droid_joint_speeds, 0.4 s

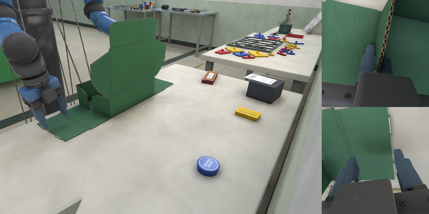R joints 16 1 90 11 -94 -16, 426 -270 46, -1 21 -98, 1 -98 -21, 60. L joints -18 -10 95 -7 -65 21, 434 129 20, 36 0 -93, 2 -100 0, 7. Torso joints 774. Base. Camera 1028 -570 408, -50 73 -47, 81 59 4

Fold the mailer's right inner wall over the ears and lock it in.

[-0.02, 0.02, -0.18, 0.00, 0.17, -0.02, 0.37, 0.08, -0.02, 0.02, 0.15, 0.05, -0.10, 1.00, 0.000, 0.000, 0.000, 0.000]
